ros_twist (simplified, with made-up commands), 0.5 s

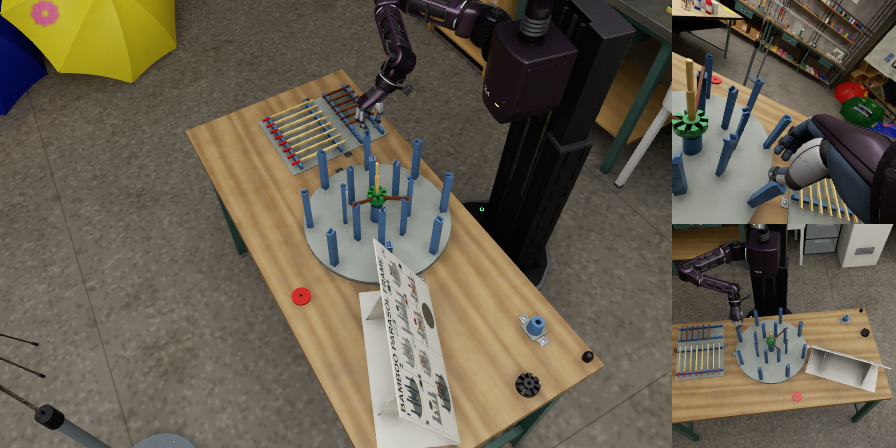R 447 -83 216, 2 19 -98, 100 -4 1, 15, tips 13 26 105, 20 53 105, 5 53 106, -8 34 56, -18 33 50. Base. Camera 798 999 1310, -12 -58 -81, -96 28 -6

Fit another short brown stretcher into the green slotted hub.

twist: {linear: {x: -0.006, y: -0.227, z: -0.085}, angular: {x: 0.08, y: 0.01, z: -0.72}}
gripper: {position: 0.015}
thumb: {thumb_x: 0.000, thumb_y: 0.000, thumb_z: 0.000}
index: {index_x: 0.000, index_y: 0.000, index_z: 0.000}
middle: {middle_x: 0.000, middle_y: 0.000, middle_z: 0.000}
ring: {ring_x: 0.000, ring_y: 0.000, ring_z: 0.000}
little: {little_x: 0.000, little_y: 0.000, little_z: 0.000}
cmd_vel: {linear: {x: 0.000, y: 0.000}, angular: {z: 0.000}}
